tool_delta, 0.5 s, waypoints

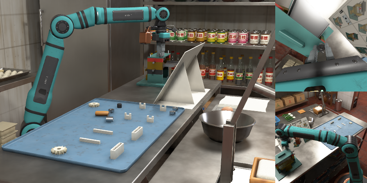R 132 304 2082, 1 100 -1, 54 -1 -84, 24. Base. Camera 495, 0 25 97, 100 0 0

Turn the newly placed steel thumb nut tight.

R499499501501500508510 B500500500
